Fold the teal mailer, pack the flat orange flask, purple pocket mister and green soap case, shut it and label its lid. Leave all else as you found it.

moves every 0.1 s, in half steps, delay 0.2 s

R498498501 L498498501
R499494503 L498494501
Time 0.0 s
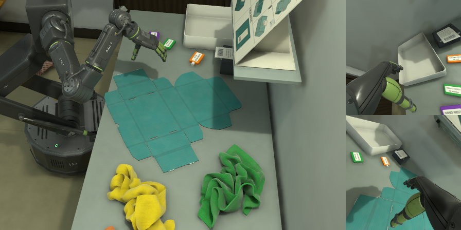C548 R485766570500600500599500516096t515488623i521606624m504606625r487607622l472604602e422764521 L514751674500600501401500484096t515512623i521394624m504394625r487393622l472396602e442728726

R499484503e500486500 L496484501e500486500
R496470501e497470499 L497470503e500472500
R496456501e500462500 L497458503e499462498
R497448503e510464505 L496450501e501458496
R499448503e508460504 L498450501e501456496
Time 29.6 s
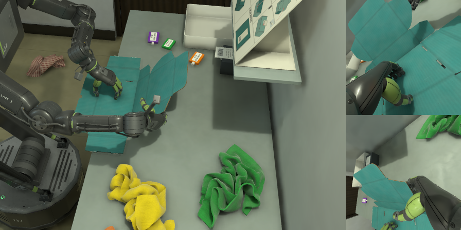C548 R489775504482529594576565495073t515503625i521591625m504591625r488591622l473593608e404753475 L442803552495600501400495508062t515492625i521415625m505414625r488414622l473414610e413762631

R456568494468478501500 L512486515497548499500i499500500m500502500
R473534501484488502500 L515490518497554499500i500501500m500503500
L516494516497554499500
L518496515497552499500e496470544
L516496516497554499500e499468539
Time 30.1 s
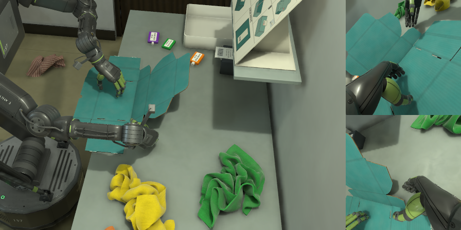C548 R481790497467547582576564494073t515503625i521591625m504591625r488591622l473593608e402753472 L446799555495600502410494544063t515492624i521414625m504414625r488414622l473412609e412757640

R499498503 L514496516497554499500
L514496516497554499500
L516496516497554499500
L515496514497554497500
L516496516497554497500
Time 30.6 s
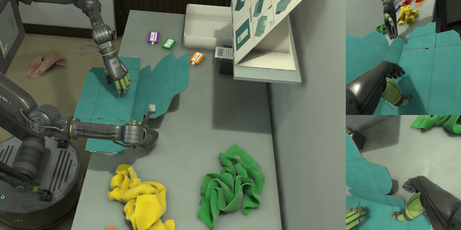C548 R481790497467547582576564494073t515503625i521591625m504591625r488591622l473593608e403753472 L451799559497600502444496582063t515492624i521414625m504414625r488414622l473412609e412750650

L516496516497554499500
L515496514497554499500
L513502512497548499500
L508516510497536499500
L504526505497524499500
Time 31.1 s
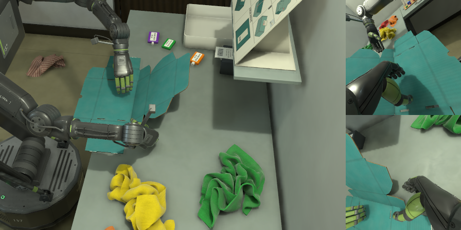C548 R481790497467547582576564494073t515503625i521591625m504591625r488591622l473593608e403753472 L456799563499600501490499600063t515492624i521414625m504414625r488414622l473412609e413747650

L499528504
L496526501
L498524501
L497528503
L498528505t500497500
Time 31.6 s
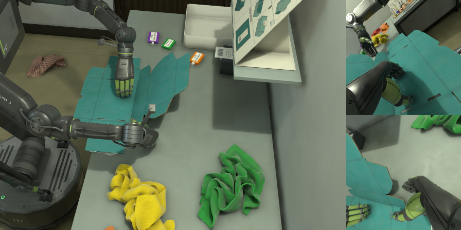C548 R481790497467547582576564494073t515503625i521591625m504591625r488591622l473593608e403753472 L457804564500600499505501600064t515494624i521415625m504415625r488414622l473412609e414750646

Lm500498501
Lt500496500
Li499499500
R493502511 Lt499495501m500497501
R477508531
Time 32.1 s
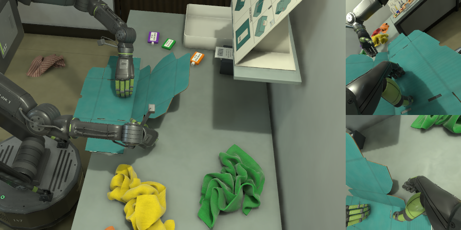C548 R480790497467547582576564494073t515503625i521591625m504591625r488591622l473593608e403753472 L457804563500600499505501600064t516494624i522415625m504416625r488414622l473412609e414750646

R465514546 Lt499494501i499499500
R461514552 Lm499496501
R460504542 Lt499494500
R457488524 Lt499493500
R455474512
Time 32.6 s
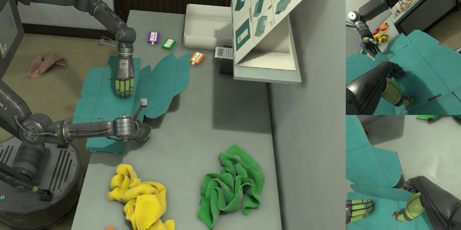C548 R473793507467547582576564493073t515503625i521591625m504591625r488591622l473593608e396764471 L457804564500600500505500600064t516494624i521415625m504415625r488414622l473412609e414750645

R455470516i500498500e469514477 Lt498493500
R460472525m500499500 Lm499496502
R468472537
R476476545i501496500m500498500 Lt498492500
R485482554i501495501 Lm499495502
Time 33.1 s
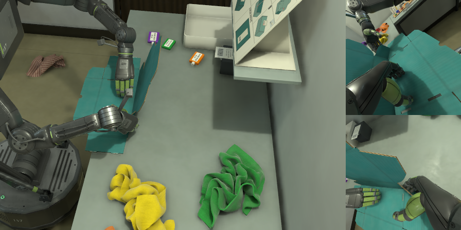C548 R462786512468548582576564493074t515503625i520593625m504592625r488591622l473593608e386770466 L457804564500600500505500600064t516494624i521414625m504415625r488414622l473412609e414750646

R494486561i502493501 Lt498491500
R504496560i502495501 Li499499501
R513504555i502498500 Lt498491501i500500501m499495502
R522512550 Lt498491500i500501500m499495502
R522512537i501501500 Lt498491500
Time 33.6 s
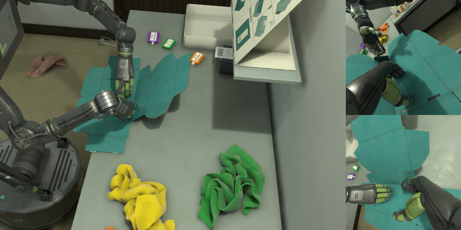C548 R459783526467547582576564493071t515503625i521588626m504590625r488591622l473593608e387772470 L457804564500600499504501600064t515493624i520414626m504415625r488414622l473412609e414750646

R513508519i499502500m500501500 Lt499494500i500499500m500499501
R501498496i499503500 Lt500490500i500501500m500502500
R486490473 Lt500488500i500503500m500503500
R480488456 Lt500489500
R484490448 Li500502500
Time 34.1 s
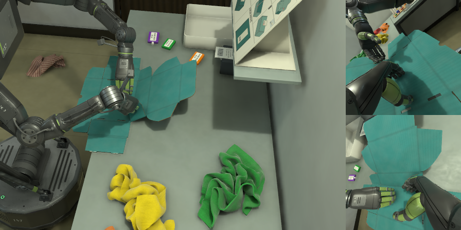C548 R462785532467547582576564494072t515503625i521590626m504590625r488591622l473593608e390772475 L457804564500600499505501600063t516493625i521414626m504415625r488414622l473412609e414750646

R476484443 Lt500490500
R453464434498498501500i498505500
R439454437495492491500i498504499 Lm500502500
R447466453488480477500i500501500 Lt499491500i500501500
R462484471482470468500i500499500 Lm499501500
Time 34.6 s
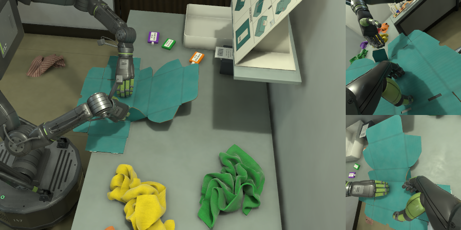C548 R453778516467548581577563494073t515503625i521591626m504591625r488591622l473593608e383772465 L457804564500600500505500600063t516494625i521415625m505415625r488414622l473412609e414750645

R478496485481466464500 Lt499492500
R487506492480466462500
R488508496478466463500 Lt499493500i501500500
R486508496478466463500
R486508496481466464500 Lt499494500i500499500m500500501
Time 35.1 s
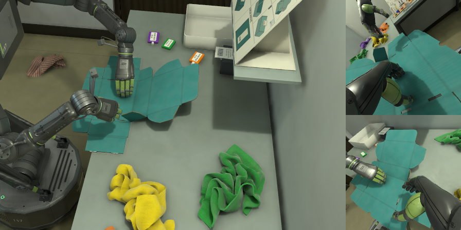C548 R444776509466572561593535510072t515503625i521591625m504591625r488591622l473593608e376771457 L457804564500600500504500600063t516494624i521415625m504416625r488414622l473412609e414750645

R485508495481466464500 Lt499495500
R485508495480466462500 Lm500499500
R483508495480468462500 Lt499496500
R483508495480468462500
R483510495480466462500
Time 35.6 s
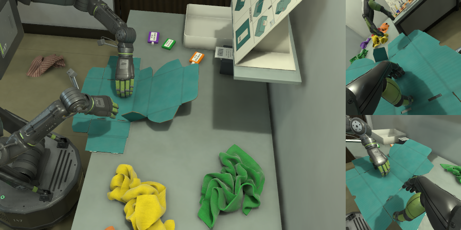C548 R440779507480591536593506537072t515503625i521591625m504591625r488591622l473593608e370770452 L457804564500600499504501600064t516494624i521415625m504416625r488414622l473412609e414750645

R480512497480466462500 Lm500499501
R470518504484470461500 Lt499497501
R450532520492476458500
R430542535501486461500e384530501 Li500498500
R416548551511498471500e369536519
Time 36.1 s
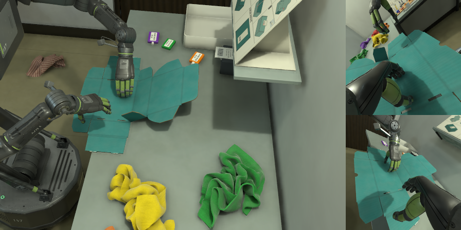C548 R435783506508598518575483564072t515503625i521591626m504591625r488591622l473593608e358771447 L457804563500600499504501600064t516494624i521415625m504416625r488414622l473412609e414750645

R413552560517504477500e358532537 Lt499494500i500499500
R412552563521506480500e350520551 Lt499493500m500499501
R415556566522508477500e351510563 Lt499493500i500500501
R425562571523510475500
R441568578524514472500 Lt499494500
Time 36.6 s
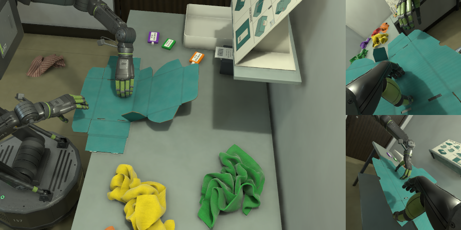C548 R412797521534589529566455560072t515503625i521591626m504591625r488591621l473593608e322778454 L457804564501600500504500600064t516494624i521415625m504416625r488414622l473412609e414750645

R460574586525516468500
R474578590526518465500 Lt500493500i500501500
R481580590526520465500
R497566575522516471500
R533536546 Lt500494500
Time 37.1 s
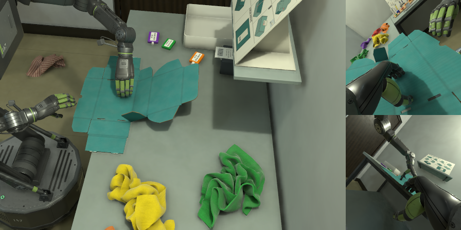C548 R400816544563567540556426537072t515503625i521591626m504591625r488591621l473593608e302780467 L457804564501600499504501600063t515493624i521414626m504416625r488414622l473412609e414750646

R559508517 Li501500500
R555488506499500504500 Lt500495500
R539470503498500505500 Lt500496500
R522454501496500508500 Li500499500
R514444497494500513500 Lt499496500m500499500
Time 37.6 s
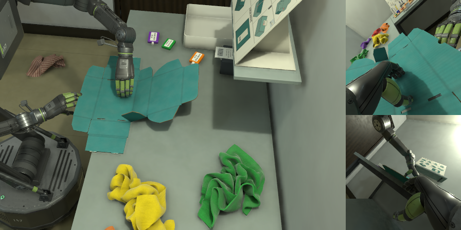C548 R408821553570558541551419529072t515503625i521591626m504591625r489589622l473593608e312790476 L457804564501600499504501600064t516494624i521414626m504416625r488414622l473412609e414750646

R513440495491500516500r499504500
R515440495490500519500 Lt499497500
R521446495488500519500r499505499
R530450494486500520500r499505499l499501500
R538456493486500522500e531514595
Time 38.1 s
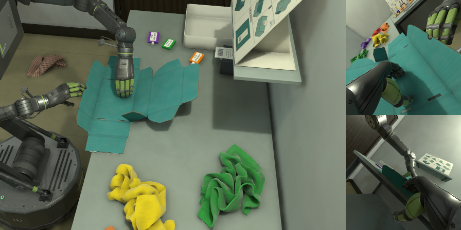C548 R411808553561570536561429535072t515503625i521591626m504591625r488589622l473591609e301789493 L457804564501600499504501600064t515493624i521414625m504415625r488414622l473412609e414750646

R543462491488500521500l498505499e560524562 Lt500498501
R550470491488500521500e582530539
R555480493487500524500l497506498e599532522
R557488495485500524500e610528506
R557498495486500522500r499503500l499502499e606522488
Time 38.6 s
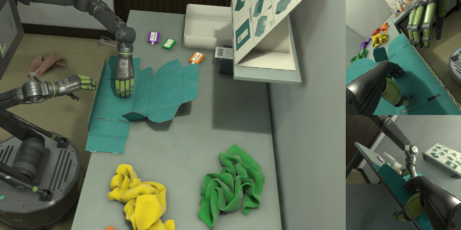C548 R421798551546585527573447543072t515503625i521591626m504591625r487592621l473591609e310794516 L457804564501600499504501600064t515493624i520414625m504415625r488414622l473412609e414750645

R556512495491500516500l501499500e590516472 Lt500497500
R545518497495500510500r499505500l501498501e561510470
R524514496498500505500r499500500e529504481
R495502498501500497500r500498500e493502479
R464492500505502490500m499505502e454500455
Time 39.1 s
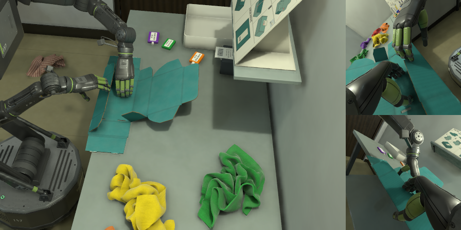C548 R432799550533592520580462547071t515503625i521591626m505587624r487594621l472593608e334799513 L457804564500600499504501600064t516493624i521414625m504415625r488414622l473412609e414750645

R442492504510502481500m499504501e422492430
R432506505513500476500r501499500e402482416 Lt499498501
R431524508515498476500e398470415
R433540509515498478500m500499500r500496501e402462433
R447542506512498485500m500498500r500494501e425464461 Lt500497500
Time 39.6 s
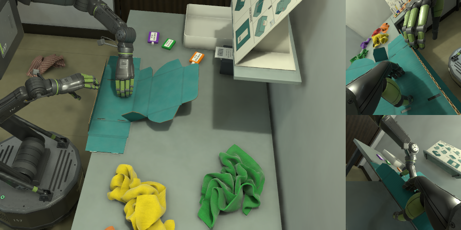C548 R420798551547584526573446543073t515503625i521591626m504593626r488595621l472593608e321798499 L457804564500600499504501600064t516493624i521414625m504415625r488414622l473412609e414750645

R474530505e464482483 Lt500495500i501500500
R497518503r499491501e494496494 Lt500494500i501501500
Rr499490501l498498501e502500495 Li501501500
Rr500489501 Lt500496500i501500500
Rr500488501
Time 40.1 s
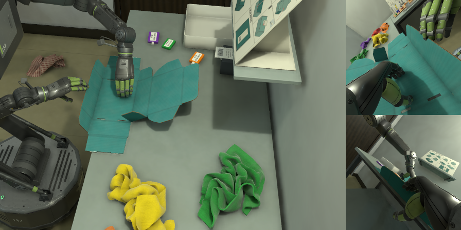C548 R412801552557576532565435539072t515503625i521591626m504591626r488596621l474594608e305791490 L457804564501600499504501600064t515493624i520414625m504415625r488414622l473412609e414750645

R494516477500500506500t500489500i500508501m500510500r499500502l498503499 Lt500497500
R479520429m500512500r499502502l499504498
R474524390499504509500i500507499m500512499r498501501l499505498
R482528377498510511500m500503499r497499500l499507497
R490534381495514515500r499503499l500506497 Lt499502501
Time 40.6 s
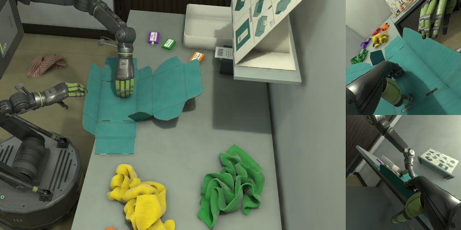C548 R409804543555578531567437539091t515493624i521599626m504601626r489598623l472595607e303788483 L457804564501600499504501600059t516488623i521413625m504415625r488414622l473412609e414750645

R495536383493514515500m500498500r500504499
R502532393494510513500r501503499
R514520414498506507500
R529506439498504505500r500501500
R542486468496504508500
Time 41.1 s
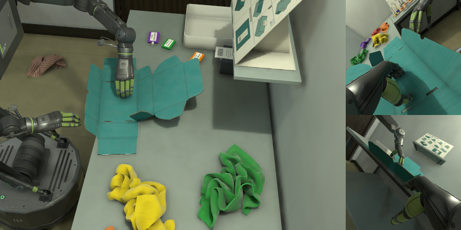C548 R407812511549584522577446534092t515492624i521596627m504601625r487601622l473600605e298773461 L457804563501600500504500600059t516489624i521414625m504416625r488414622l473412609e414750645

R549472489494508513500
R551466501493510517500
R550466510493512522500
R545466520490514527500
R540468530489518529500m500501500
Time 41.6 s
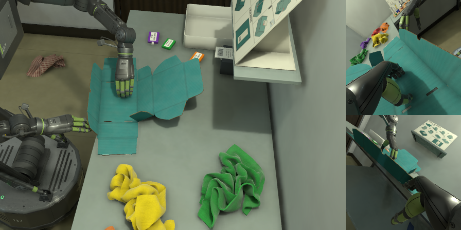C548 R418807504541590516585457531091t515492624i521596627m504601625r487602622l473600605e309775456 L457804563501600500504500600059t516489624i521414625m504416625r488414622l473412609e414750645

R535470539491518529500
R529474545494518530500m501503500
R521476554494518530500i501506498m501503500
R513480561494516530500i503510497
R507482568497514529500i503513496m500499500
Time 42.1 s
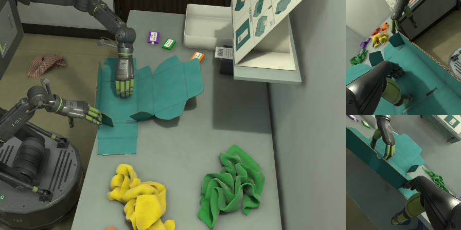C548 R426799512516599503597484517089t515492624i518592628m504601625r487602622l473600605e336791469 L457804563501600500504500600059t516490624i521415625m504416625r488414622l473412609e414750645

R501484570499512528500i506515495m500499500
R493490570500510530500i508518494e584494557
R491492558500506523500i509519493e567488534
R496496536i510518493e535492515
R502500518499494503500i511517493e513496506
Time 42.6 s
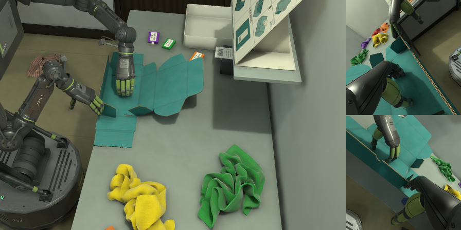C548 R425796527489599500599511500092t515492624i516597626m504602625r487602622l473600605e361794487 L458804564501600499504501600064t512499624i521423624m504417624r488414622l473412609e414750646

R504500511i511515493e505498502
R504500511500494500500i510513493e503498501
R504500511i510512494
Ri509509494
R511500519t500511500i502489501m500490500r500490500l500491504e513496500 Lt503492501i500495501
